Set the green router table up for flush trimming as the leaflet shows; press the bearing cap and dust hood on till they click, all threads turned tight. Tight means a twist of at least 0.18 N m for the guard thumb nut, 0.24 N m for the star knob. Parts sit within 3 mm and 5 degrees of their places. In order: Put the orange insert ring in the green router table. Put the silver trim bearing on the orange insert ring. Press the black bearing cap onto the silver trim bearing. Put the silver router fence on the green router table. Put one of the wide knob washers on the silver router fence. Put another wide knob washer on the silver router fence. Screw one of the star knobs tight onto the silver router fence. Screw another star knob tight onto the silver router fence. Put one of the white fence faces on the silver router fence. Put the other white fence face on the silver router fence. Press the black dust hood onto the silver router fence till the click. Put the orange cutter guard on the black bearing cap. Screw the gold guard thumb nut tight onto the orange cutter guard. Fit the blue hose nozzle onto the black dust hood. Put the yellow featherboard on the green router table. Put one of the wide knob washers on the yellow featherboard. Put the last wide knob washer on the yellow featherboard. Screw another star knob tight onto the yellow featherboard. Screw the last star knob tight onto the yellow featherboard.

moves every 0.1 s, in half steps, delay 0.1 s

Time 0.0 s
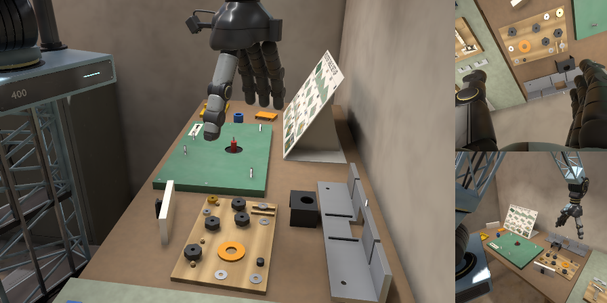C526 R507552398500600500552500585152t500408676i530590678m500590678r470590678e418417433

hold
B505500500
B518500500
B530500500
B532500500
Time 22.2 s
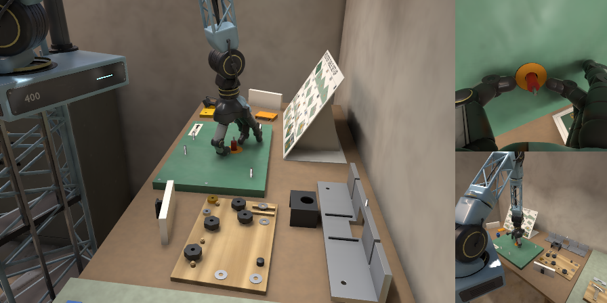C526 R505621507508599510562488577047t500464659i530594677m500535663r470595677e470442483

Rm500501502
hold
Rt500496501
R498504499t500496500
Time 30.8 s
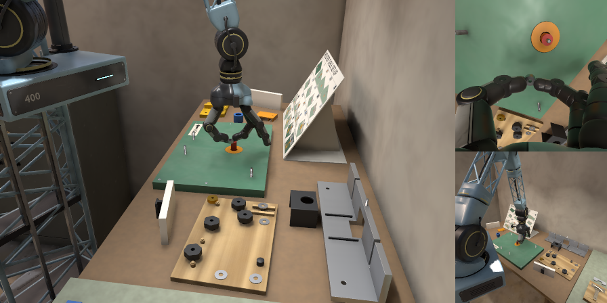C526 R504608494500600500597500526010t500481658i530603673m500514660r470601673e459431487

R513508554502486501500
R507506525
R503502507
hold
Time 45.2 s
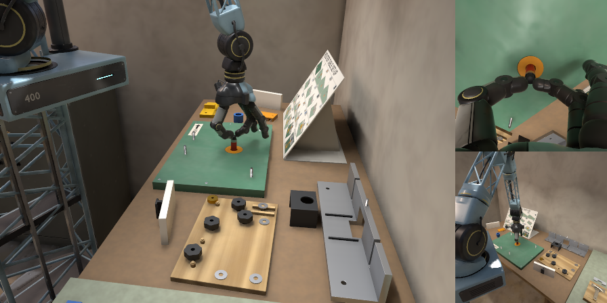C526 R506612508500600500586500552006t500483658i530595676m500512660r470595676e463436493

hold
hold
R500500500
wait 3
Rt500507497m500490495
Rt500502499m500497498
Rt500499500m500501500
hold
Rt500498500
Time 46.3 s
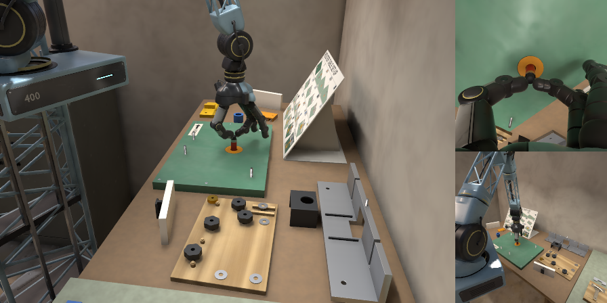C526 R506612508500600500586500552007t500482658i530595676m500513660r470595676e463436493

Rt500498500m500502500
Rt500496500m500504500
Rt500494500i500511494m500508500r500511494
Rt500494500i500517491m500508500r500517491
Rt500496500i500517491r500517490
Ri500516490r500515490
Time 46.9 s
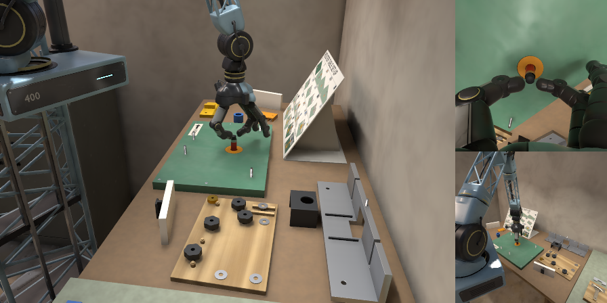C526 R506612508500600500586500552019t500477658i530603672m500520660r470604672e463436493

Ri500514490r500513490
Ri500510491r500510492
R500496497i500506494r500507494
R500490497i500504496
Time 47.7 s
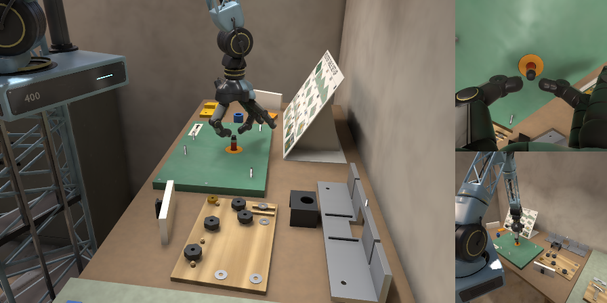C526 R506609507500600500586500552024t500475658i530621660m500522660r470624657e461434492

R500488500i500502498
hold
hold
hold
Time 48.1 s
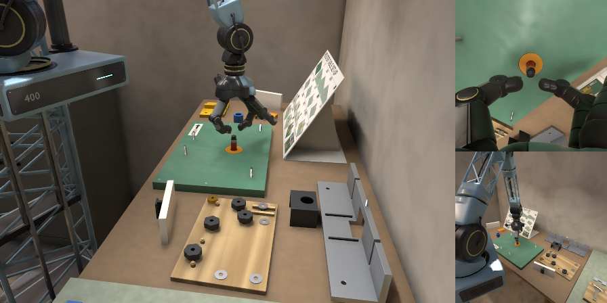C526 R506607507500600500586500552024t500475658i530625657m500522660r470625657e460432491

Rt500498503i500498502m500503503r500498502
Rt500484514i500490508m500517513r500490508
Rt500462521i500478515m500542520r500479515
Rt500445516i500471518m500555515r500476516
Rt500447506i500475514m500550505r500475514
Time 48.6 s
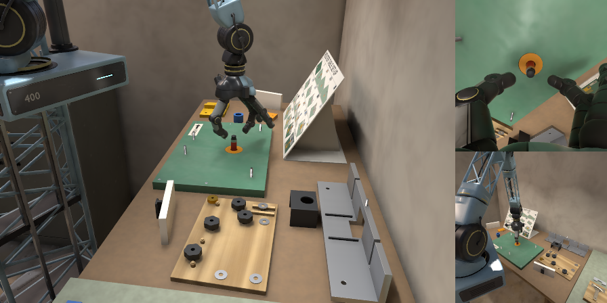C526 R506607507500600500586500552073t500453675i530611668m500549678r470611667e460432491

Rt500468499
Rt500482496m500514497r500490504
Rm500505499
hold
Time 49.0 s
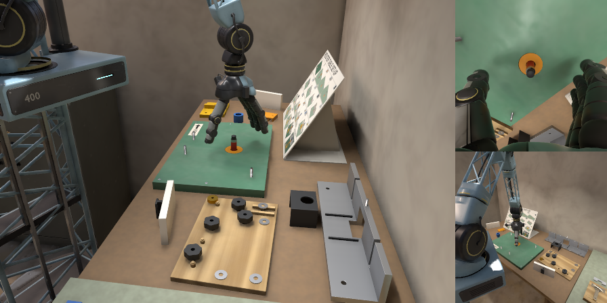C526 R506607507500600500586500552152t500411677i530591678m500589678r470591678e460432491

R501488498500502500500t500501499i500496500m500497500r500497500
R504468495500506500500t500506500i500493500m500492500r500493500
R511450481500520503500t500509500i500490500m500489500r500491500
R525442461498542506500t500510499i500490499m500489499r500490499
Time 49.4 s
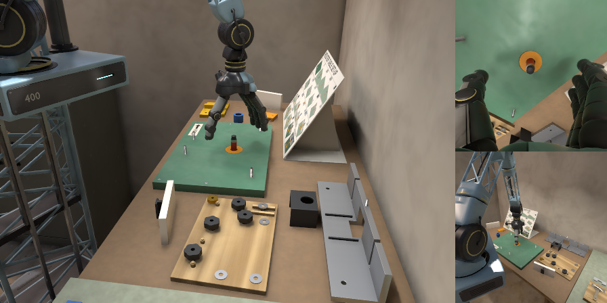C526 R506603507500600500587500549149t500413677i530585679m500585679r470585678e458430491

R537448445499560509500t500509499i500490499m500490499r500490499
R543462440497568510500t500508500i500490500m500490500r500489500
R544476436499570512500t500507500i500489500m500490500r500489500
R544486436500570510500t500507500i500489500m500489500r500489500
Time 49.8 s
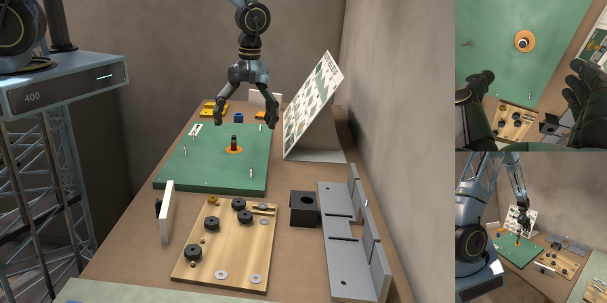C526 R514593496493600500600507507125t500423676i530572678m500572678r470572678e454427487

R543490433501572508500t500507499i500488500m500488500r500489500
R543494433503572510500t500507499i500489500m500488500r500489500
R543498433504570508500t500508499i500488500m500488500r500488500
R544500436505570506500t500509500i500488500m500489500r500488500
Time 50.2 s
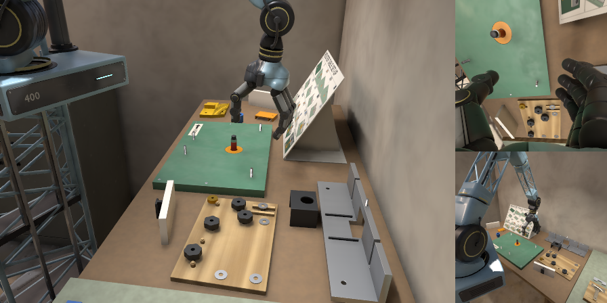C526 R524591482487599507588514455103t500431676i530559678m500558678r470559678e460430482

R542498434507570507500t500510500i500488500m500489500r500488500
R542500434508570506500t500510500i500488500m500488500r500488500
R542502432509572504500t500511500i500488500m500488500r500488500
R539500432509572504500t500510500i500488500m500488500r500488500
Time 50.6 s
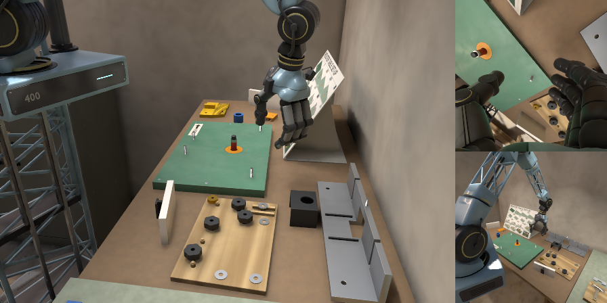C526 R533591469488598518553521418080t500441676i530544678m500544678r470545678e465435475

R541498433509572501500t500510500i500488500m500488500r500488500e515518466
R540500435509570501500t500511500i500488500m500488500r500488500
R540500435510570500500t500512500i500495500m500495500r500495500
R541500433510572497500t500512500i500495500m500495500r500495500
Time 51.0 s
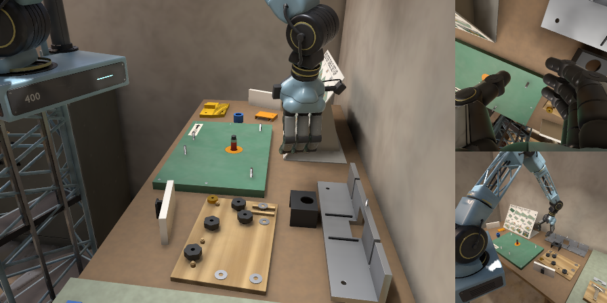C526 R542591455498596528504528404054t500453676i530530678m500530678r470531678e469439467

R539500432510572497500t500512500i500497500r500497500
R538500436509572494500t500512500
R538502436507572493500t500501500r500499500
R537500435507572493500t500504499i500496500m500496500r500496500
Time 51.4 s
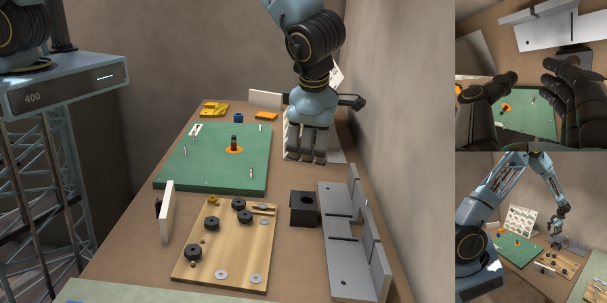C526 R552591441516594531456535417038t500466676i530527678m500527678r470527678e470441459

R537500438506570492500t500502500i500499500m500499500r500499500
R539500439504572491500t500505500e500500493
R539500439504572491500r500501500e502500501
R540500440503572490500t500502500i500500499m500499500r500499500e504502505
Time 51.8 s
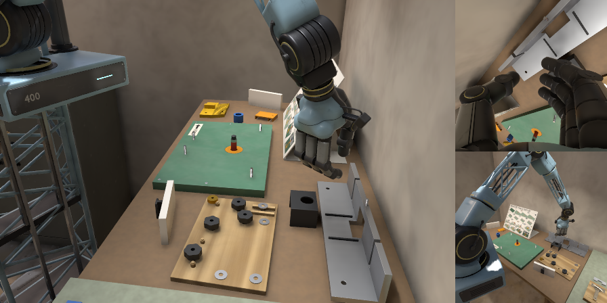C526 R561591428535591522422541452034t500468676i530526678m500526678r470526678e471442456

R538500441501570488500t500506498i500497499m500497499r500497499e506504509
R538500444500570490500t500502500i500501500m500501500r500501500e508508516
R533500450499562492500e510510520
R527500463497548493500t500499501e511510523
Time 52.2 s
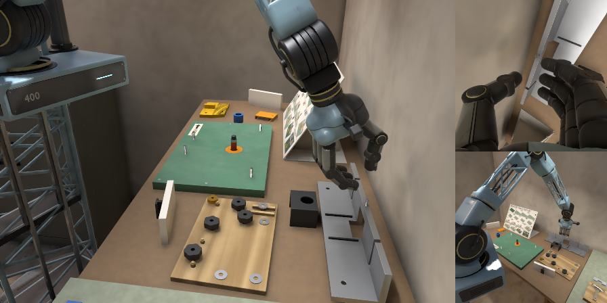C526 R569591415547588503412547497029t500472675i530525677m500525678r470525678e472444458

R518498478497530493500e509508519
R510498490498516496500e503504512
hold
R501500498
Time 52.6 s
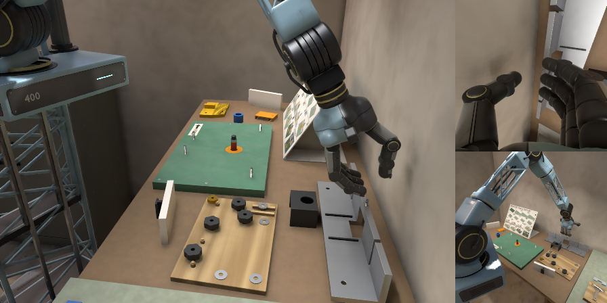C526 R573591410549587493414550514032t500471676i530526678m500526678r470527678e474446461

hold
hold
R499512504
R500524507497498500500
R500538507
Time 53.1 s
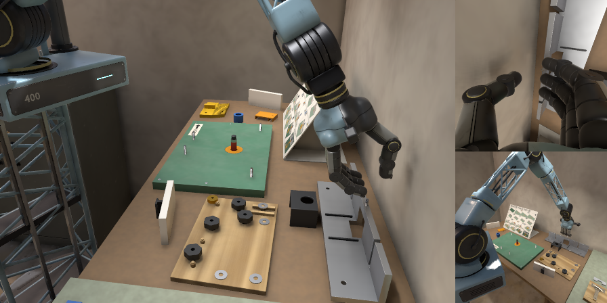C526 R573592411549587492414550514032t500471676i530526678m500526678r470527678e474446461

R502546504
R500550500
R498552499
R499550502e518530478
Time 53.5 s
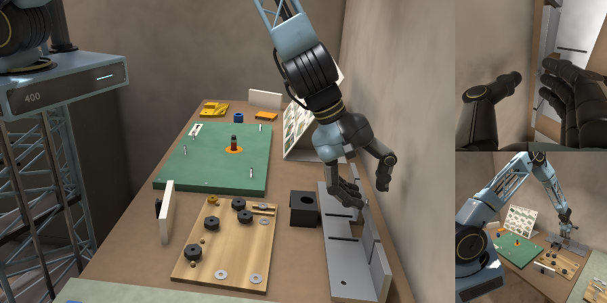C526 R573601411549587492414550513032t500471676i530526678m500526678r470527678e477451456

R500546500
R500534500
R498520499
R500508500
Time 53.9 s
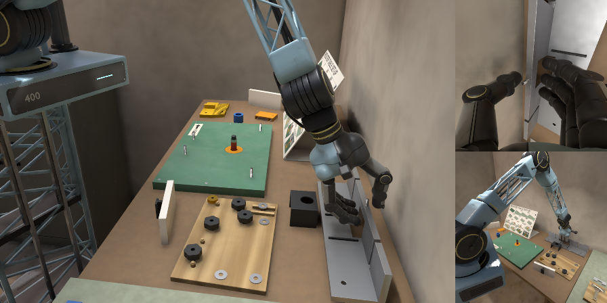C526 R573611412549587492414550512032t500471676i530526678m500526678r470527678e481457453

hold
hold
hold
hold
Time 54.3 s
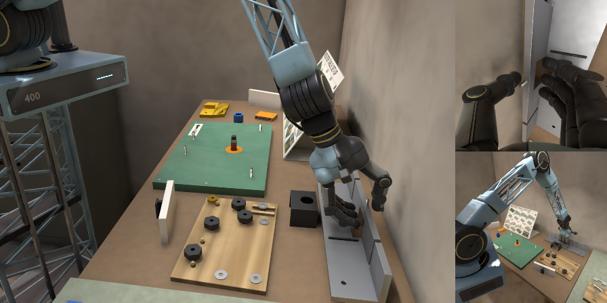C526 R573612412549587492414550512032t500471676i530526678m500526678r470527678e482458453

hold
Rt500503500i500497500m500497500r500497500
Rt500505500i500496500m500495500r500496500
Ri500496500r500496500
Rt500505500i500496500m500495500r500496500
Rt500505500i500496500m500495500r500496500
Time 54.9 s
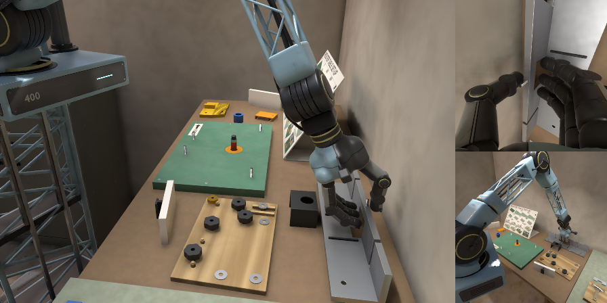C526 R573612412549587492414550512024t500475676i530523678m500522678r470523678e482457453

Rt500505500i500496500m500495500r500496500
Rt500500501i500496500m500495500r500496500
Rt500499500i500496500m500495500r500496500
Ri500496500m500495500r500496500
Ri500495500m500501500r500496500
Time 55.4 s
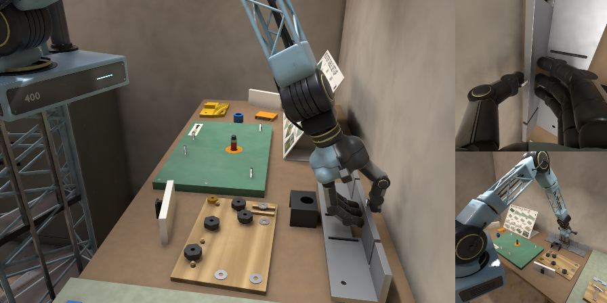C526 R573612412549587492414550512016t500477676i530517678m500516678r470517678e482457453

Ri500500501r500495500
Rt500507498i500498499m500496499r500498499
Rt500519492i500491496m500488496r500492496
Rt500530486i500484493m500482493r500486493
Rt500532483i500482492m500481492r500483492
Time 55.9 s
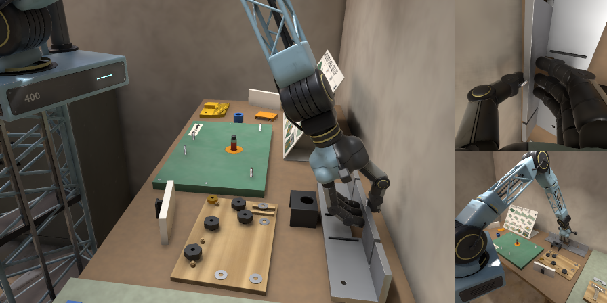C526 R573612412549587492414550512012t500479675i530515678m500515678r470515677e482457453

Rr500484494
Rt500531484
hold
R497494500i500484493
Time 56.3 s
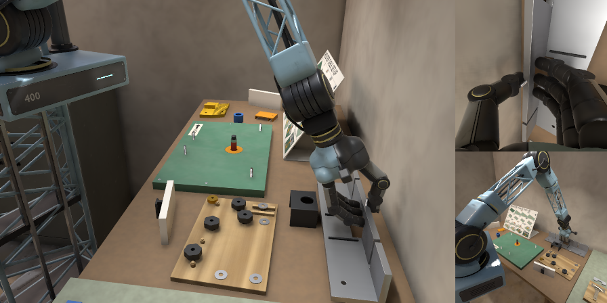C526 R573612412549587492414549513011t500480675i530514677m500514678r470514677e481457453

R492488501
R483480503
R477472505
R467468505
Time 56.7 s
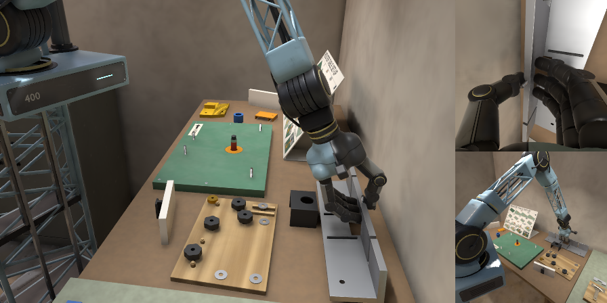C526 R571610412549587492414549513009t500481675i530514677m500514678r470513677e480455453

R461466506
R465464504t500527486i500484493m500481492r500484493
R480456503
R496444502t500524488i500482493m500480491r500483492
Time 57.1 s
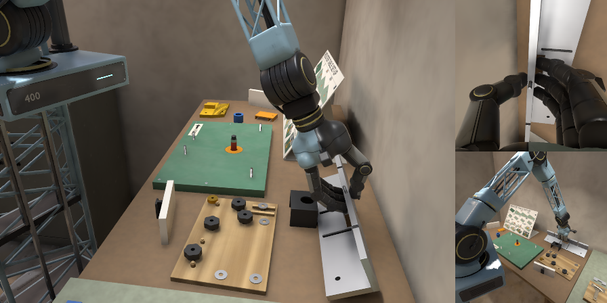C526 R563603413549587492414550513006t500485673i530515677m500514678r470514678e476448456

R500424500e461454496
R496428499502500501500e469460515
R490448503503498507500t500522489i500480491m500479490r500482491e485478531
R486470502501500513500e498492543
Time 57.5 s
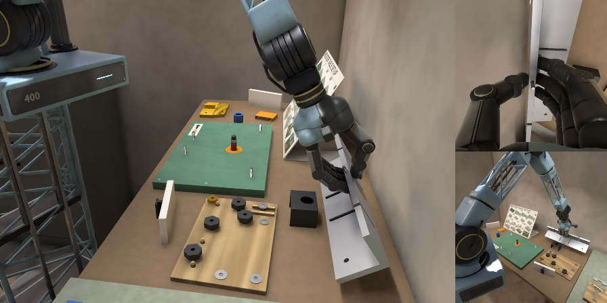C526 R563591413549587493414549513005t500486673i530515678m500515679r470515678e469440456

R486476502502500514500e504500550
R483470503504500515500e506502556
R476462502504500522500t500521490m500478490r500481491e510508571
R472456505503500530500
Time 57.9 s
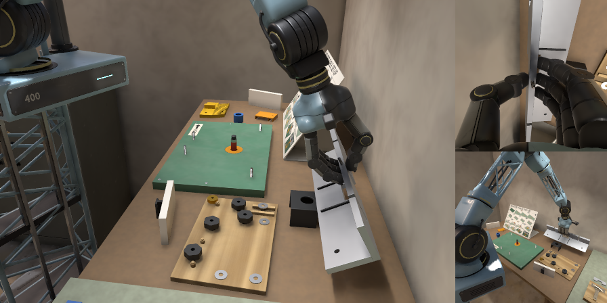C526 R559587414538592495409539513005t500486673i530515678m500515678r470515678e469439465

R468462507502500531500
R467474505504500532500
R468484504504500532500
R470490503505500531500
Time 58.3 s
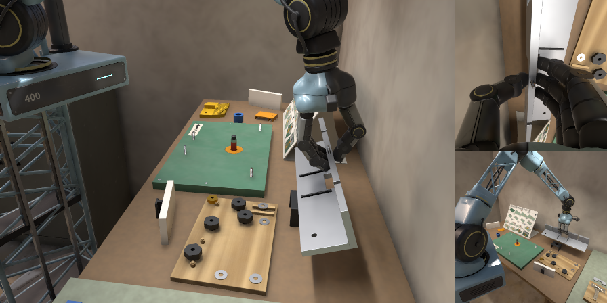C526 R552581415517599497402517514005t500485673i530514678m500514678r470514678e471442478

R469494505507500532500
R468494504505500533500
R469494505505500533500
R469494505505500533500
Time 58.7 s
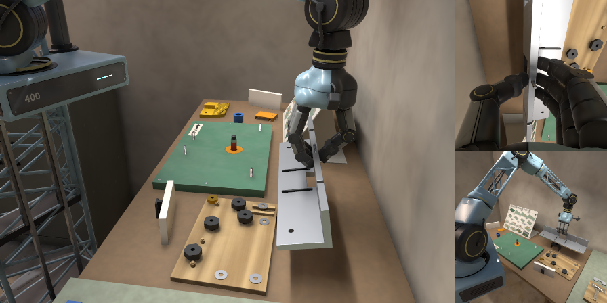C526 R545581416495600500401495514005t500485673i530514678m500514678r470514678e476448481

R469494505505500533500
R472494502505500531500
R483494503503500520500
Rt500521490m500479489
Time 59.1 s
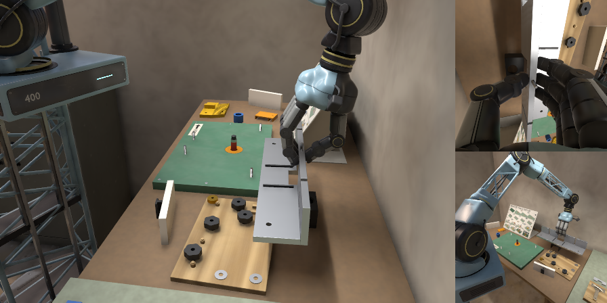C526 R538581417474596503405473514005t500485673i530514678m500514678r470514678e481455481

hold
hold
R494478501502496501500
R484466508502488501500
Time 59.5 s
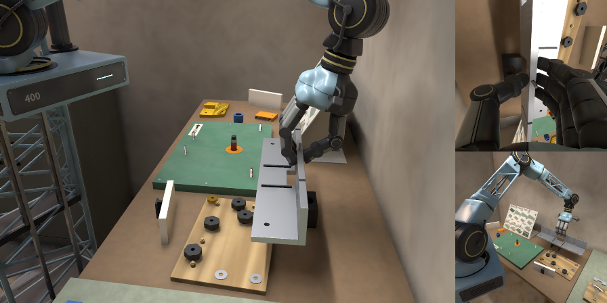C526 R538581417472596503405472513005t500485673i530514678m500513678r470514678e481456481

R460468525500468503500
R436484545499446502500
R425494560499432502500
R424492561500428503500t500521491i500481490
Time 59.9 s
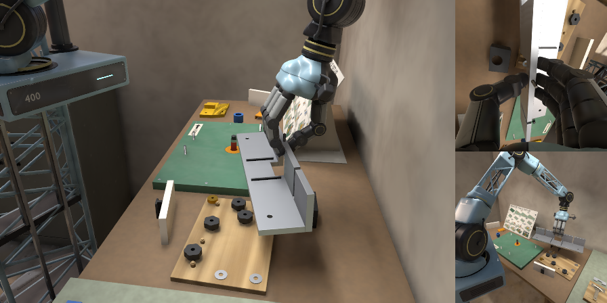C526 R529577423473596496405473486005t500485673i530514678m500513678r470513678e475448486

R430492563499428504500
R436494565499428504500
R441494568499428502500
R445494569499428502500
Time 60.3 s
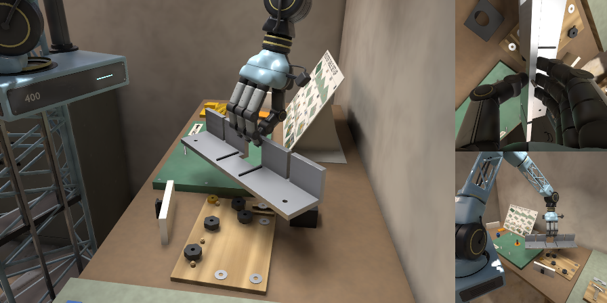C526 R514577435478596482425472441006t500484674i530513678m500513678r470513678e460434496

R451492568499428502500
R457492570500430503500
R463492572499430502500
R467494573499430502500
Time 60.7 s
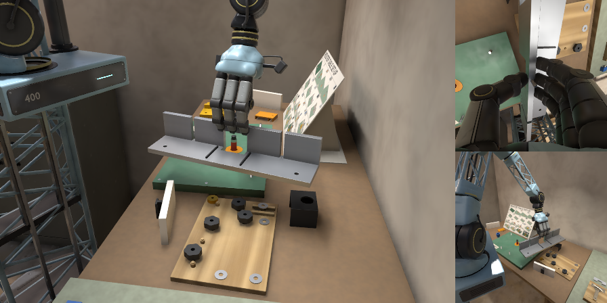C526 R504577449490596474465472411006t500483674i530513677m500513678r470513677e445423500

R473494575499430502500
R481494575499430502500
R486492574499430502500
R491494577499430502500
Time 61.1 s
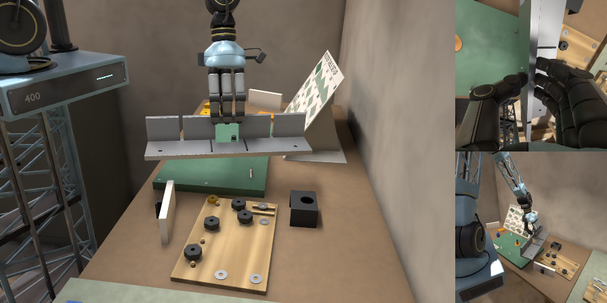C526 R500577464504596472514472405006t500483674i530513677m500512678r470513677e433416502

R497496579498430499500
R502498580498430499500
R508502582500428500500
R514506579500430500500
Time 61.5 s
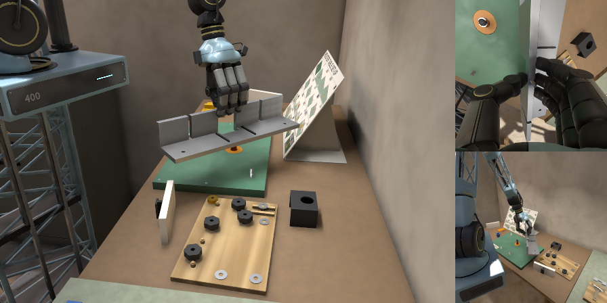C526 R500578481518596477560471425006t500483674i530513677m500512678r470513677e427413503

R522514580500430500500
R526522583500430497500
R528538577501436498500
R528552567501446498500
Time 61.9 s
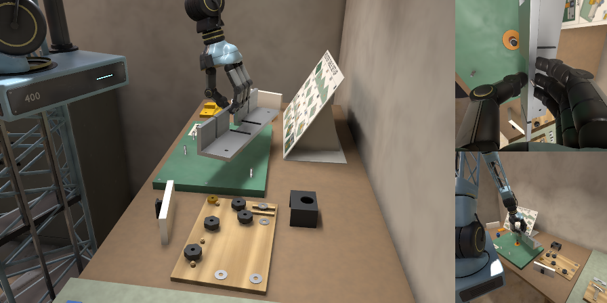C526 R504583499526596489589471465006t500483674i530512677m500512678r470513677e429414502

R520556541501466498500i500484492
R508546520501484498500
R499524504
hold
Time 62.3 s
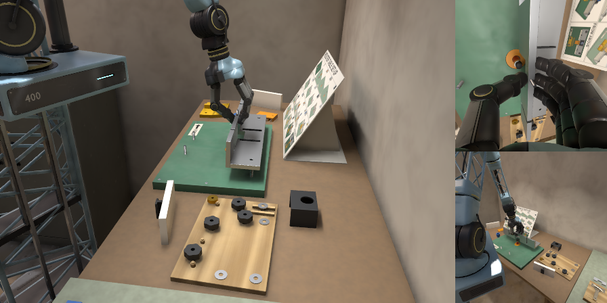C526 R507595508527596495595472486006t500483675i530512677m500512678r470513677e441422506

hold
hold
hold
R501492498500500497500
hold
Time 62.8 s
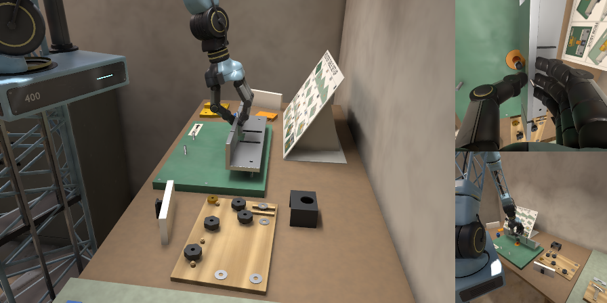C526 R508596507527596495595472485006t500483675i530512677m500512678r470513677e442423506

hold
R497494500500500497500
hold
hold
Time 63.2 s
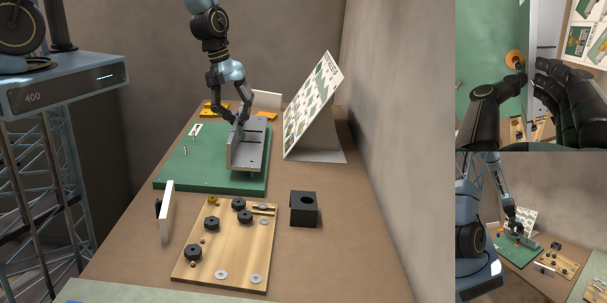C526 R508596507528596495595472485006t500483675i530512677m500512678r470513677e441423507

hold
hold
R498492499
hold
hold
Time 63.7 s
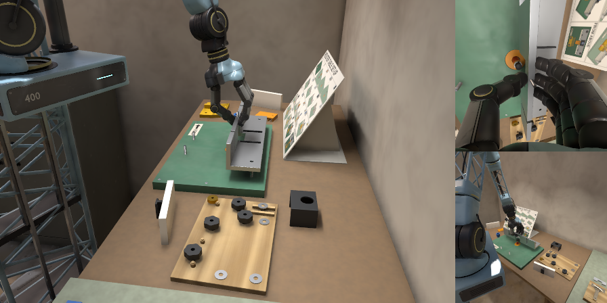C526 R508596507528596495595471486006t500483675i530512677m500512678r470513677e441423508

R498490499
hold
R498492499
hold
hold
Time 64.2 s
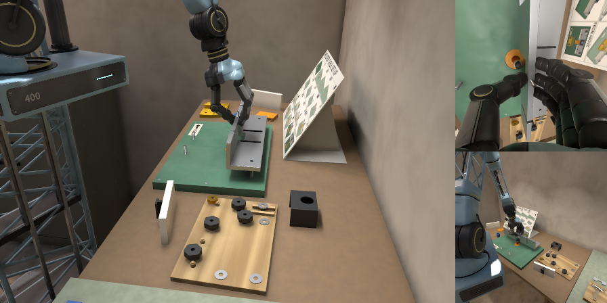C526 R508595507528596495595471486006t500483675i530512677m500512678r470513677e441423507

R498494499501502496500
hold
R498498499501502496500t500522490m500479489r500482490
R500500497
